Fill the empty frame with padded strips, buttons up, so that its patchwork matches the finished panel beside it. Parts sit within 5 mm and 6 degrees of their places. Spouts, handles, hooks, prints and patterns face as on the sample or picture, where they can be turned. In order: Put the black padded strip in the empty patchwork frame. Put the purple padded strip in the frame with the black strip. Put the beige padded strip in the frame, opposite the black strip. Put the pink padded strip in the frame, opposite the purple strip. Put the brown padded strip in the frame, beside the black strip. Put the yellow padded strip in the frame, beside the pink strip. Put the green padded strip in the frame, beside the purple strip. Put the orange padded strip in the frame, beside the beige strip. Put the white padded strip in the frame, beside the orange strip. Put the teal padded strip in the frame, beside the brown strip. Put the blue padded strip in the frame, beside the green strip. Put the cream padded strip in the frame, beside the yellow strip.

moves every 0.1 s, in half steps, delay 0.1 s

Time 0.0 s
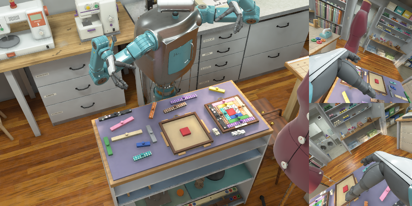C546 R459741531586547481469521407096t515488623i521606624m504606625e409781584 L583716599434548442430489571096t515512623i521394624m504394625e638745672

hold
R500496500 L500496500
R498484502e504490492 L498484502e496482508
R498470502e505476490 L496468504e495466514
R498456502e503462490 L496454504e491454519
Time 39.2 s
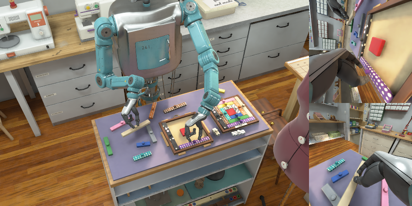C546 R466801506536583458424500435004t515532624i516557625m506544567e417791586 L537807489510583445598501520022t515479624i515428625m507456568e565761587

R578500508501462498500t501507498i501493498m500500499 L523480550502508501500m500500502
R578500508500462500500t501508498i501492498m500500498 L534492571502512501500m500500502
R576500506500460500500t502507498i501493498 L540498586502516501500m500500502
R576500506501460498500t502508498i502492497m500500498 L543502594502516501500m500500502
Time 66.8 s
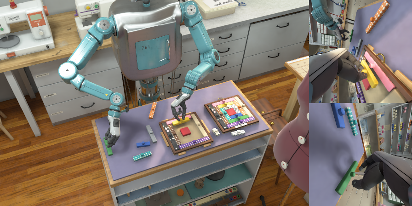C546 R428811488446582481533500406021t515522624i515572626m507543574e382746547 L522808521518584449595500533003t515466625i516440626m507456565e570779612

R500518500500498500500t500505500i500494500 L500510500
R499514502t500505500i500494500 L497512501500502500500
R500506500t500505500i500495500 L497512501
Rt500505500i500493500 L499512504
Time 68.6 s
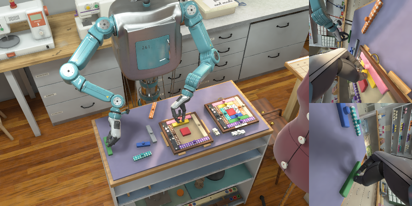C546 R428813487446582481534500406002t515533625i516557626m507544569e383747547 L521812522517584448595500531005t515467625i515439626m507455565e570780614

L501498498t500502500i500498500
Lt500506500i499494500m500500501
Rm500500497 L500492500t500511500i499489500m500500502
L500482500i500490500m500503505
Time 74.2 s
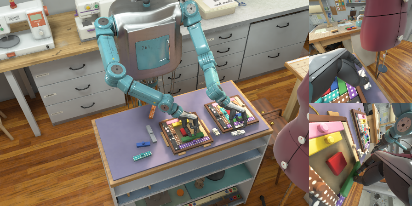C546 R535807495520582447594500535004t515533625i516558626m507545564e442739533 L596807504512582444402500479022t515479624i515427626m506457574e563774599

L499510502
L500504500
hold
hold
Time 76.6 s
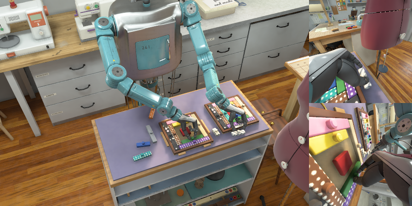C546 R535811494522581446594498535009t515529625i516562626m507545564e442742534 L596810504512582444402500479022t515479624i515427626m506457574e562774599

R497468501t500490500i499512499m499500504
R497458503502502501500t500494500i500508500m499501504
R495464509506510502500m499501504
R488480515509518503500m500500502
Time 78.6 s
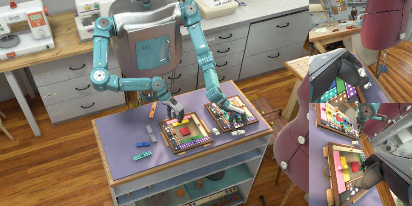C546 R512803518496600492583499444023t515521625i515573626m506544574e421747533 L596809504512582444402500479022t515479624i515427626m506457574e562774599

R472500526514532490500
R472500526515532488500
R472500526513532488500
R470500525511532487500
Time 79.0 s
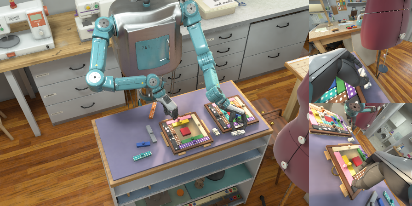C546 R507802524504600502567499426023t515521625i515573626m506544574e415751536 L596809504512582444402500479022t515479624i515427626m506457574e562774599

R469502527511532487500
R469502527512532485500
R469502527510532484500
R469500529508532484500e468518518
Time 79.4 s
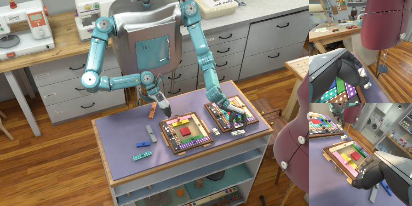C546 R501803529516598508547499412023t515521625i515573626m506544574e407756540 L596809504512582444402500479022t515479624i515427626m506457574e562774599

R470500530508532484500
R470502530508532484500
R470502530506532483500
R469502529503532484500
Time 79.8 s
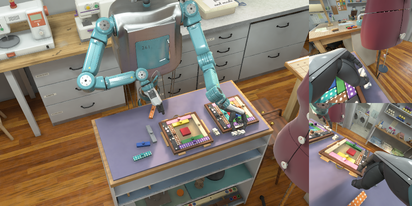C546 R495802536530595507525499403023t515521625i515573626m506544574e401761545 L596809504512582444402500479022t515479624i515427626m506457574e562774599

R469504529503532484500
R470504530504532482500
R470502532502532482500
R470502532500532483500e481524536
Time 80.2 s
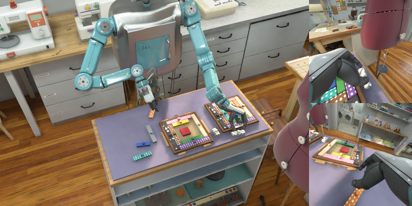C546 R489803542543590501502500400023t515521625i515573626m506544574e396767553 L596809504512582444402500479022t515479624i515427626m506457574e562774599

R472504531498530482500e485524535
R475508527497528484500e488524534
R482522521500520489500
R489532513500512494500
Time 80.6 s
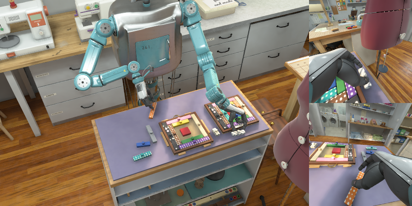C546 R484806547552585490481500402023t515521625i515573626m506544574e393771560 L596809504512582444402500479022t515479624i515427626m506457574e562774599

R495530507
R499520502
R500510500500500500500
hold
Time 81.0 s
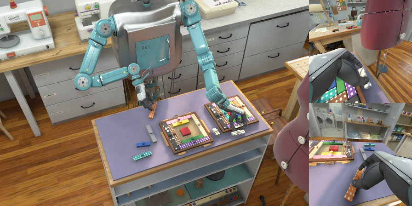C546 R483809548553584489480500402023t515521625i515573626m506544574e392773562 L596809504512582444402500479022t515479624i515427626m506457574e562774599

hold
hold
R501510498t500506500i500494500
R501518498
R500522500t500506500i500494500
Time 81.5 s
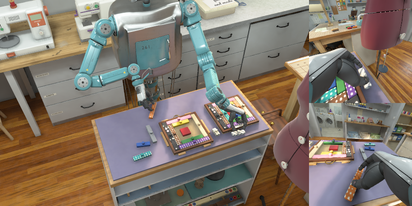C546 R483811548553584489480500402019t515523625i515571626m506544574e392773563 L596809504512582444402500479022t515479624i515427626m506457574e562774599

R500520500498500499500t500506500i500493500
R500512500t500505500i500494500
R500506500t500505500i500493500
Rt499506500i500493500
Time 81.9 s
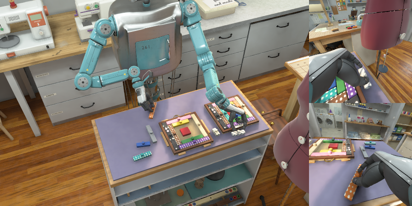C546 R483813548553584488480500402008t516530625i516563626m506544574e391774564 L596809504512582444402500479022t515479624i515427626m506457574e562774599

Rt499506500i501493500
Rt499506499
Rt499504499i501495499
Rt499508497i501491497m500500499
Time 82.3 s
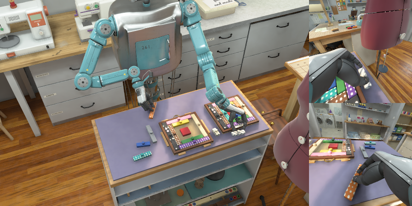C546 R483813547553584488479499402003t517533625i516558626m506544572e391773564 L596809504512582444402500479022t515479624i515427626m506457574e562774599

Rt500513496i502486495m500500497
Rt500515495i502485494
Rm500500497
R499498502m500500497
R499486502m500500497
R500462500t500512496i502488496m500500497e505492487
R503444497t500508498i502492498m500500497e507488479
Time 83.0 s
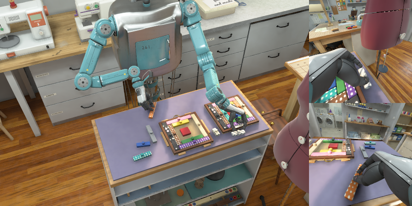C546 R483811548553584488479500402003t516533625i516558626m506544569e392773563 L596810504512582444402500479022t515479624i515427626m506457574e562774599

R513444492500498500500t500507498i501493498m500500497e515490476
R527456484500492500500m500500497
R549476469500486500500
R568490456500480500500
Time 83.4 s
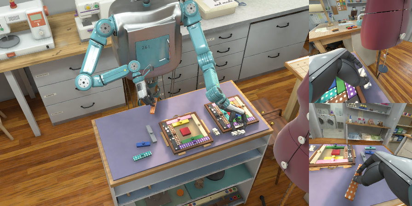C546 R487801545553584491483499401003t516533625i516558626m506544565e396771557 L596809504512582444402500479022t515479624i515427626m506457574e562774599

R579498449500478500500t500508498i501492497
R584498447500476500500t501510497i502490497e551482458
R587500446501474498500t501511497i502489496m500501499e553478459
R588500444501474498500t501512496i502488496m500501498e555478464
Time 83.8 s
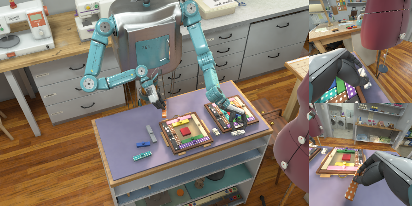C546 R507801534554584501502500400003t516533625i516558626m506544565e407768549 L596809504512582444402500479022t515479624i515427626m506457574e562774599

R586500443500476500500t501513496i502487495e558478467
R586498443500476500500t501515495i502486495e562476469
R588498444500474500500e565474472
R585500445501476498500e567472477
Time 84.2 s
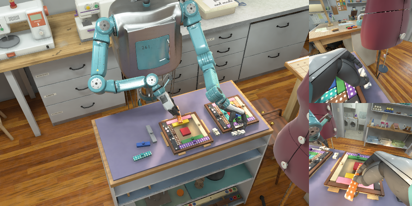C546 R523801524553584510518500402003t516533625i516558626m506545563e421763543 L596809504512582444402500479022t515479624i515427626m506457574e562774599

R576502453499478497500e564472482
R563506461498482499500
R541518474498488499500
R520530486500494500500
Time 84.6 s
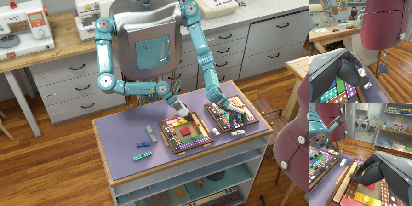C546 R538801515551584517532500405003t516534624i516558626m506545563e433758540 L596809504512582444402500479022t515479624i515427626m506457574e562774599

R506528494
R503518499t501510497i502490496
Rt501507498i501493498
Rm500500501
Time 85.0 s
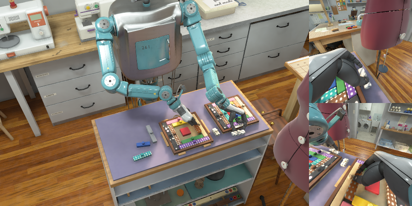C546 R539806514551584519534500406003t516533624i516558626m506545563e434760541 L596809504512582444402500479022t515479624i515427626m506457574e562774599

Rm500499501
R498502499
L500502500t500497500i500504500
R500504500501502496500 L497508501t500494500i500506500
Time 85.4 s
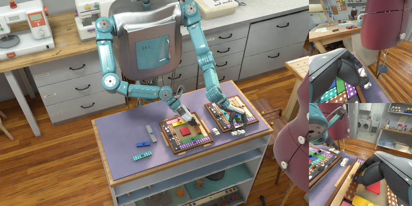C546 R539806514551584518534500406003t516533624i516559626m506544564e434760541 L596809504512582444402500479022t515479624i515427626m506457574e562774599

R500506500502502494500 L496516501i500506500
R500512500501502496500 L496520501t500495500i500507500
R500514500 L498518499497498501500t500496500i500507500
R502516501 L500512500t500496500i500507500
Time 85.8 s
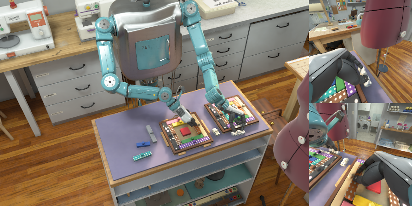C546 R539808514554582518533500405003t516533624i516559626m506544564e434762542 L595813504512582444402500479012t515473624i515434626m506457574e561774599

R500516500 L500506500500500500500t500496500i500507500
R502514501 Lt500495500i500502499
R502512501 Lt500495500
R500510500 Lt500495500
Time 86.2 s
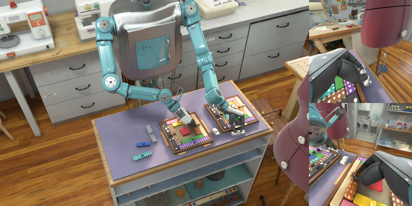C546 R540811514554582519533500405003t516533624i516559626m506544564e434763543 L595813504512581443402500479006t515468625i515438626m506457574e561774599

R500508500 L500504500t499495500
Lt499495500
R500504500500500500500i501492497m500500501 Lt499499500
Rt501509498i501490497 Lt499495498i501507498m500500499
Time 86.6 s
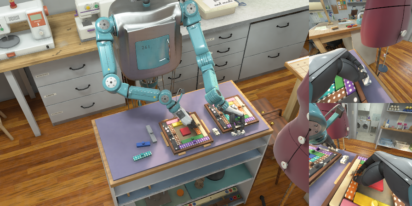C546 R540812514554582518533499406003t516533625i516558626m506544564e434763544 L595813504512581443402500479003t516464625i515437626m506456574e561774599

Rt502511497i502489496m500501499 Lt500490496i502512497m500500497
Rt501512496i502488496 Lt500487495i502514496
Rt501513496i502487496 Lm500500497
Rt501511497i502490497 L500502500t500487496m500500497
Rt500503499i500497499 L500494500m500500497
R500502500t500499500i500501500m500500501 L500482500m500500497
Rt500498500i500502500 L500458500t500491497i501509497m500500497
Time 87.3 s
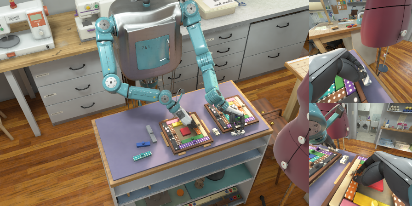C546 R540812514554582518533499406004t517533625i516558626m506545563e434763544 L595813504512582443402500479001t516464624i515439625m506456569e561774599

Rt500498500i500502500 L498442499500502500500t500495498i501506498m500500497
Rt500498500i499503500 L491446501500506500500m500500497
R500500500t500494500i499507500m500499501 L482460502500514500500t500494498m500500497e523500512
R500494500t499488499i499514499m500501503 L468480506500524500500e527506526
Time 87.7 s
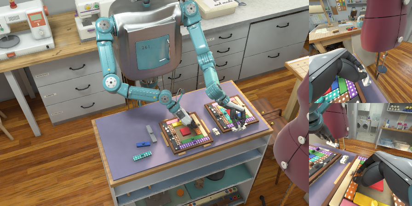C546 R540812514554582518533500406007t517530625i516560626m506545564e434763544 L594802504510582443402500482002t516465624i516439625m506456566e564774600

R500484500t498488500i499517499m500499506 L459492509500532500500
R498466499t499494500i500511499m500500505 L450500510500536500500
R493456495500504500500t499499500i500502500m500499505e488482485 L448500509500538500500
R481464489500512500500m500499505e482488490 L449500507500538500500
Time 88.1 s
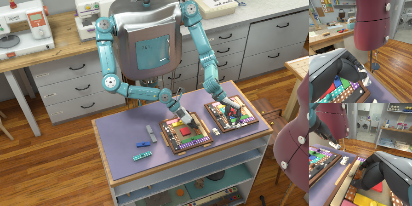C546 R539807514554582518532500405026t516519624i515576625m506544570e433761542 L584801506497582442400500505002t515465624i516439625m506456564e568777608

R468480482500520500500e475502498 L449502507500538500500
R454492475500528500500e471512505 L447500507500538500500
R445498470500534500500e468516508 L449500507500538500500
R440500466500538500500e469514510 L449498507499538502500
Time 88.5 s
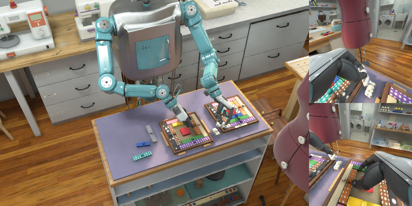C546 R531803509556582509516500401023t515520624i515573625m506543574e427762542 L572801508482582445405501532002t515465624i516439625m506456564e571779613

R440500466500538500500e473514510 L449502507499538502500
R440500466500538500500e476512508 L449500507500538500500
R439502468500538500500e480512510 L447500507500538500500
R440500466500538500500e482508509 L447500505500538500500
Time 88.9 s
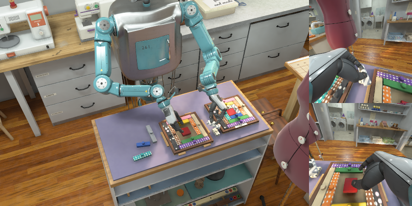C546 R517803500556582491485500401023t515520624i515573625m506543574e422765544 L559801510466582454420501560002t515465624i516439625m506456564e575778616

R442500467500538500500e487508508 L447500505500538500500t502493499i501505499m500500501
R442500465500538500500e490506505 L447500505500540500500
R442502467500538500500e492506504 L447500505500540500500
R442502467500538500500e494504504 L447500505500538500500
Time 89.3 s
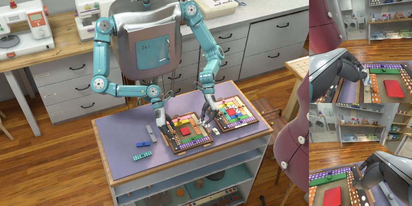C546 R506803493553582478461500408023t515520624i515573625m506543574e419766546 L549801511455582464438501578002t517464625i516438626m506456565e578776616

R442500467499538502500e497502503 L449498505499536502500t500494498i500507498
R442500465499538502500 L454500505501534503500
R442500465500538500500 L461506503502528501500
R444500466500538500500 L474518501500518500500
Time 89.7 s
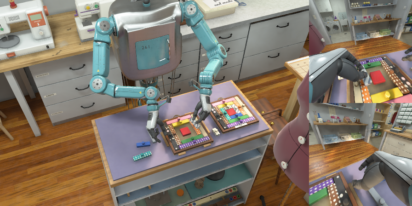C546 R493803486545582464437500422023t515520624i515573625m506543574e418767546 L538801513447582476459500591002t516464625i515438626m506456565e580773614

R444500466500538500500 L485528501500510500500
R444500466500536500500 L495530502
R444502466500536500500e506492494 L498520499
R446504466499536502500e510492491 L500510500
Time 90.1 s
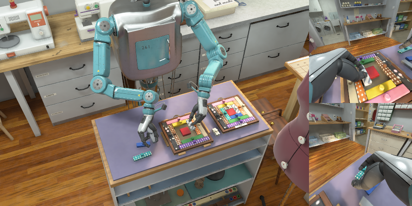C546 R481803478534582454419501442023t515520624i515573625m506543574e420767546 L535806513446582480466500594002t516464625i515438626m506456565e579774614

R452506468499534502500e513494494
R466518477500524500500
R479528486500514500500
R489530496500506500500
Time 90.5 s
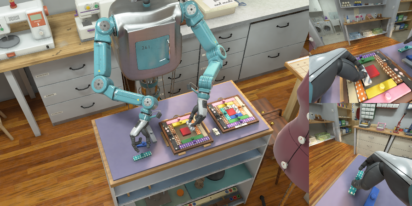C546 R471806472523582448408500460023t515520624i515573625m506543574e422767545 L535807513446582480465500594002t516464625i515438626m506456565e579774614

R496520499
R500510500
hold
hold
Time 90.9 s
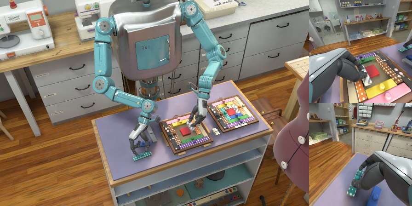C546 R470810471523582447408500461023t515520624i515573625m506543574e422767546 L535807513446582480465500594002t516464625i515438626m506456565e579774614

R502508501t500502500i500498500 L500502500498504499500
R502516501499500502500t500504500i500496500 L503506499499506497500
R502520501 L503510499
R502518501t500504500i500496500 L500512500
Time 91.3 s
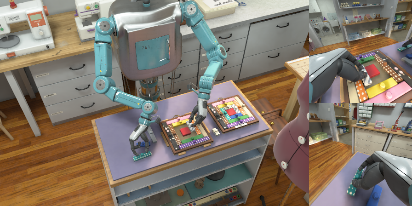C546 R471812471522582447408499461019t515523624i515571625m506543574e424768547 L536808513447582481468501595002t516464625i515438626m506456565e579774614

R502512501t500504500i500496500 L497514501500502500500
L500514500
R500504500t500503500i500496500 L502514501
Rt499504500i500496500 L502512501
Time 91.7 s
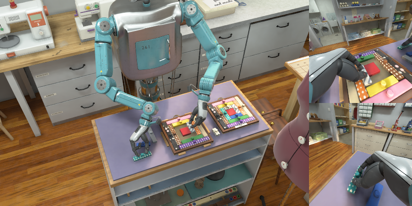C546 R471814472522582447408500461014t516527624i515567625m506543574e424768547 L536811513446582481469501595002t516464625i515438626m506456565e579774614

Ri500496500 L499510502
Rt499504500i500496500 L500508500
Rt499504500i500496500
Rt499504500i500496500 Li501507498
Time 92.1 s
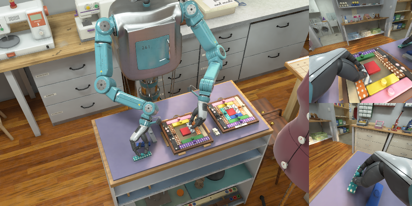C546 R471814472522582447408500461008t517530624i516563625m506543574e424769547 L536812513446582481469501595002t517464625i515438626m506456565e578775614

Rt499504500i500501500 Lt499492497i501509497m500499499
Rt499505500i500501500 Lt500491497i502510497
Rt499505500 Lt500489497i502511497m500499498
Rt498505500 Lt499494498i501507498
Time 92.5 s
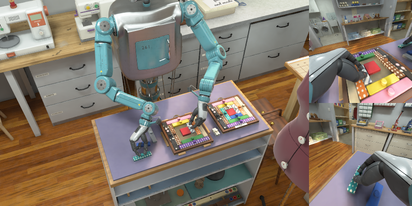C546 R471814472522582447408500461004t517534625i516563625m506543574e424769547 L536812513446582481469501595002t517464624i516439625m506455564e578775614

R498502499t498505500 Lt499495498i500505498
R498496499t498503499i500496499 Lt500498499i500502499m500500501
R498484499t499507497i501490497m500500497 L498500499t500501500i500499500
R499460497t501510496i502487496 Lt500501500i500499500
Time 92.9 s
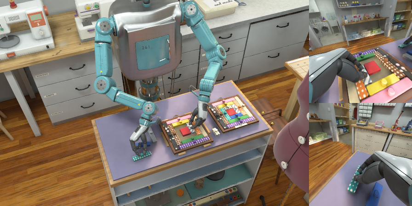C546 R471812472522582447408500461002t515536625i515562625m506544574e424768547 L536812513446582481469501595003t517465624i515438625m506455564e578775614

R501442498t501506497i501493498m500500497 Lt500502500i500498500
R507446505500494500500t501505498i501496499m500500497e486482486 L500500500t500503500i500498500
R514458509500488500500m500500497 L500498500t500508500i500494500m500501501
R520476516500478500500m500500497 L500492500t499514500i500489500m500500502
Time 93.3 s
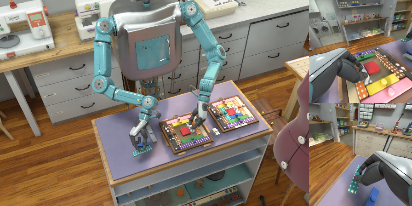C546 R472802472524582448410499457002t516536624i516562625m507544570e421765545 L536812513446582481469501595008t517468624i515435625m506455565e578775614

R529492521500470500500m500500497 L500482500t499511500i500492500m500502505
R534500525500466500500 L502468501t499507500m500500506
R536502525500464500500m500500497 L503458499501498496500m500500506
R536500525500462500500 L508462496504498489500m500500505
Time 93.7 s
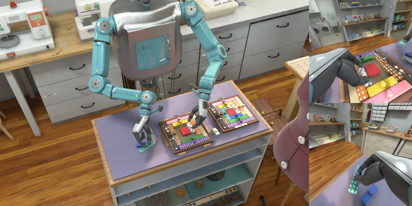C546 R479801478535582455422499437002t516536624i516562625m507544567e416766546 L536806513447583481468501595022t516479624i515427625m506456571e580773614

R536500523500462500500e475494500 L515474495507498481500
R536502523500462500500 L522488493509498474500
R538500524501462498500 L525494490511498470500m500500501
R538500526502462501500 L527498490512496466500
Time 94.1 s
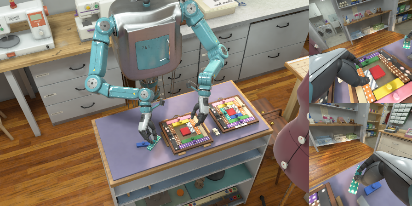C546 R488801483547582466442499418002t516536624i516562625m507544565e411765546 L541803512463592486467501594023t516479624i515427625m506457574e580770608

R538500524502462501500 L529498489513496464500e497474461
R537500522500464500500 L527498488515496465500
R537500522501464498500t502506499i500495499 L527498488515496465500
R538500524501462498500e490488492 L527500490515496465500
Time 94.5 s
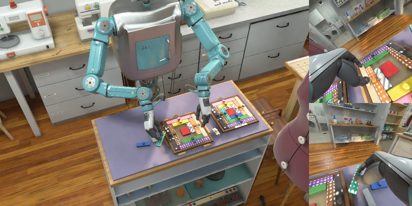C546 R496801489554582481466500406002t516536624i516562625m507544565e409764545 L548803510488599495464500593023t516479624i515427625m506456574e578765600

R538498524500462500500e493484491 L527500490513496464500
R539500522500462500500e497486490 L529500489515496465500
R539500522500464500500e501488490 L527500488514496467500
R539500522500464500500e504486489 L527502488514496467500
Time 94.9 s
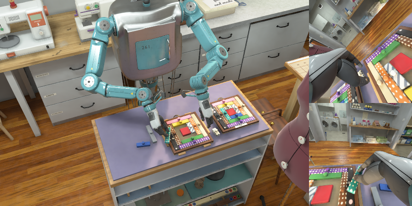C546 R505801495557582497496499400002t517536624i515562625m507544565e409761543 L555803508516598506461500592023t516479624i515427625m506456574e574760593

R540500525500462500500 L527502488515496465500
R540500525501462498500 L527502490516496465500
R539500522503464499500 L527502490516496467500
R534500518500468500500 L527504488513496469500
